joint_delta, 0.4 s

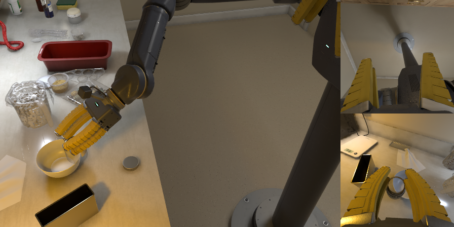R joints 93 22 -114 76 38 -46 -76, 896 -110 144, 88 13 -45, 15 -99 0, 36. L joints 125 31 -78 120 -91 122 -131, 351 102 431, 0 0 -100, -8 -100 0, 110. Camera 883 523 789, -30 -66 -69, -91 41 0

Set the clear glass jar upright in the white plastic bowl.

R498488476390524605426490
